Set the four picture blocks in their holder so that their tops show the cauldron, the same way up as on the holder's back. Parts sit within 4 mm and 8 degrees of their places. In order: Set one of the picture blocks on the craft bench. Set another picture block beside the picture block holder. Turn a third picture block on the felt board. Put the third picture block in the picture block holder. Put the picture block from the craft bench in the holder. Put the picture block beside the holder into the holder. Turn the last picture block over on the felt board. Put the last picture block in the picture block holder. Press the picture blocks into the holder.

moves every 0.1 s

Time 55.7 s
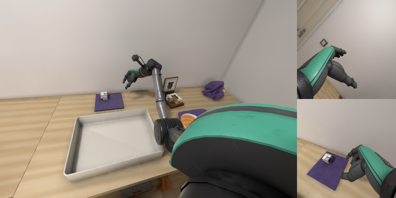C536 R471590402447582478462500593032t514515625i515579625m506543574r490540566l479539560e527585317 L373485268545497589588520457096t515512623i521394624m504394625r487393622l472396602e395561168 E452531

R436518501500503500500
R442519501
R452521501501502500500
R464521501
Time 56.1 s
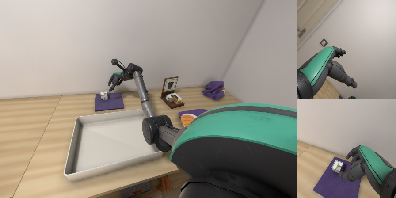C536 R449598403446582480465500594032t514515625i515579625m506543574r490540566l479539560e516582316 L372485268545497589588520457096t515512623i521394624m504394625r487393622l472396602e395561168 E452531

R477518500
R489514500500501500500
R497510500
hold
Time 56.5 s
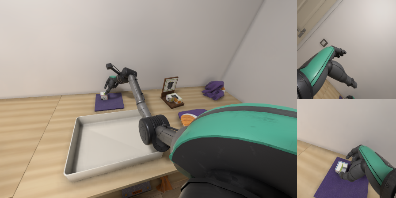C536 R444604403446582480466500594032t514515625i515579625m506543574r490540566l479539560e513582315 L372485268545497589588520457096t515512623i521394624m504394625r487393622l472396602e395561168 E452531

hold
hold
R500504499
R498508498
R497514498
